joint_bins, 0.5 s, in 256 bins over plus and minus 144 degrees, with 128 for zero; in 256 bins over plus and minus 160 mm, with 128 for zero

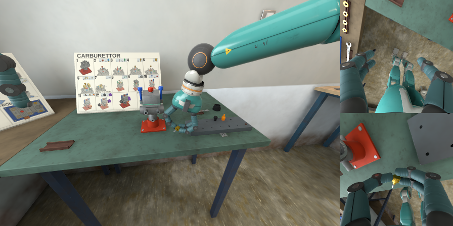R joints 82 44 -86 84 -93 57 -11, 520 -91 36, 10 21 -97, -36 -90 -23, 6, tips 0 -15 129, 12 5 129, -12 12 131. L joints 85 79 -66 125 -81 87 -5, 370 239 221, 0 -1 -100, 35 -94 1, 95, tips 0 56 146, 12 -55 147, -12 -56 147. Torso joints 481. Base. Head -9 29. Camera 198 -14 283, 87 -13 -48, -15 -99 0

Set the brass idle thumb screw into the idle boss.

124 133 131 133 126 122 154 0 128 128 128 128 128 128 128 128 128 128 128 128 128 128 128 128 191 128 128 128 128 128 128 128 128 128 128 128 128 128 128 128
